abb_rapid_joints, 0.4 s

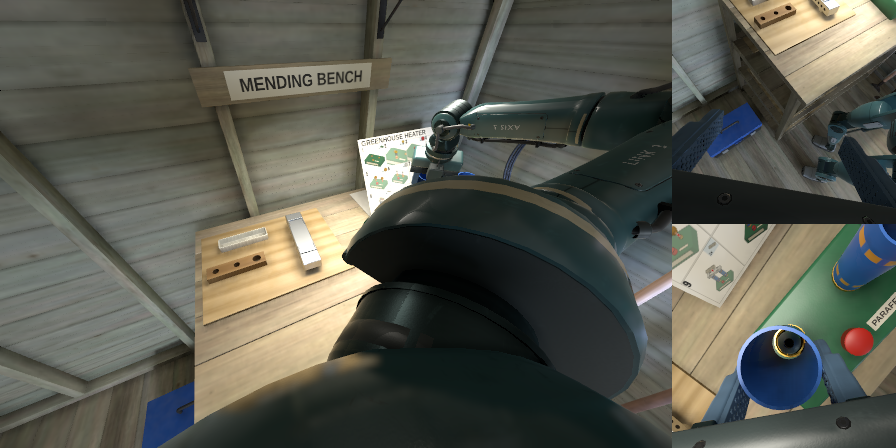R joints 65 132 -80 110 -93 65 56, 158 -666 237, 9 -30 -95, -96 -28 -1, 56. L joints 41 78 -19 119 -60 80 -39, 377 245 345, 16 -67 -73, -98 -20 -2, 110. Torso joints 481. Base. Head -57 41. Camera 75 -71 577, 41 -63 -66, -84 -54 0
T_ROB_R: MoveAbsJ [64.9,132.3,-80.0,109.6,-92.6,64.9,56.1], vmax, fine, tool0;
T_ROB_R: g_MoveTo 55.5;
T_ROB_L: MoveAbsJ [40.6,77.6,-18.9,119.4,-60.3,79.6,-39.2], vmax, fine, tool0;
T_ROB_L: g_MoveTo 110.0;
Set_torso [481.3];
Set_base [0.0,0.0,0.0];
Set_head [-57.2,41.2];

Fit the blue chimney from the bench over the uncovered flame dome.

T_ROB_R: MoveAbsJ [64.8,131.1,-84.2,109.7,-95.0,61.0,57.8], vmax, fine, tool0;
T_ROB_R: g_MoveTo 45.6;
